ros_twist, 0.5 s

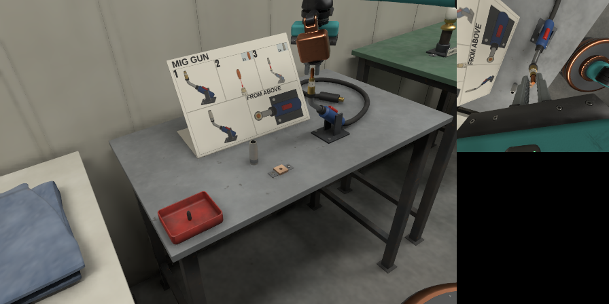R 680 91 238, 0 0 -100, -76 -64 0, 16. Camera 33 687 577, 74 -37 -57, -49 -87 -8

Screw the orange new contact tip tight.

twist: {linear: {x: 0.001, y: 0.000, z: 0.000}, angular: {x: 0.00, y: 0.01, z: -0.54}}
gripper: {position: 0.000}
